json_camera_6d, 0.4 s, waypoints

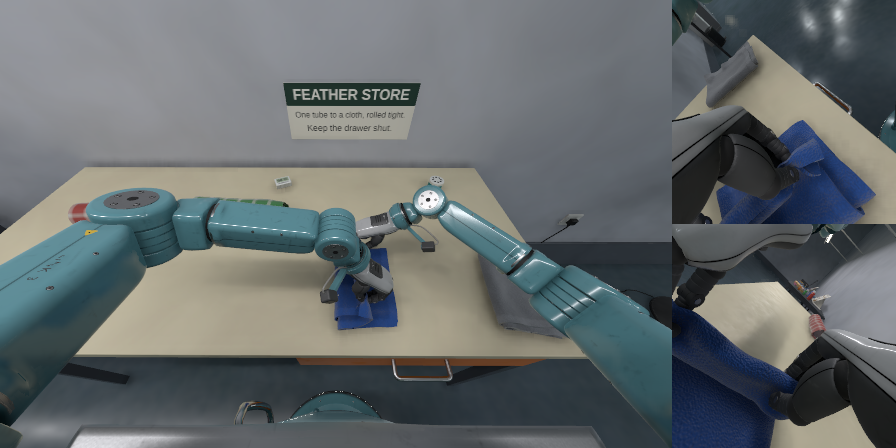R 56 70 603, -27 64 72, -96 -18 -20, 3, tips 15 41 122, 16 60 125, 4 58 125. L 64 170 515, -19 65 73, -98 -13 -14, 1, tips 15 -42 122, 19 -59 125, 4 -59 125. Base. Head 0 49. Camera 1372, 0 -66 -75
{"right": {"position": [0.056, 0.070, 0.603], "rotation": [-0.006, 0.749, -0.663, -0.963, -0.183, -0.198], "gripper": 0.003, "thumb": [0.015, 0.041, 0.122], "index": [0.016, 0.060, 0.125], "middle": [0.004, 0.058, 0.125]}, "left": {"position": [0.064, 0.170, 0.515], "rotation": [-0.006, 0.747, -0.665, -0.981, -0.134, -0.142], "gripper": 0.001, "thumb": [0.015, -0.042, 0.122], "index": [0.019, -0.059, 0.125], "middle": [0.004, -0.059, 0.125]}, "base": [0.000, 0.000, 0.000], "head": [0.002, 0.851]}

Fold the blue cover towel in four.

{"right": {"position": [0.074, 0.081, 0.616], "rotation": [-0.006, 0.751, -0.660, -0.944, -0.223, -0.244], "gripper": 0.000, "thumb": [0.019, 0.066, 0.110], "index": [0.019, 0.038, 0.115], "middle": [0.004, 0.049, 0.120]}, "left": {"position": [0.085, 0.182, 0.528], "rotation": [-0.005, 0.750, -0.662, -0.968, -0.169, -0.184], "gripper": 0.001, "thumb": [0.019, -0.068, 0.109], "index": [0.020, -0.039, 0.117], "middle": [0.005, -0.048, 0.120]}, "base": [0.000, 0.000, 0.000], "head": [0.011, 0.849]}
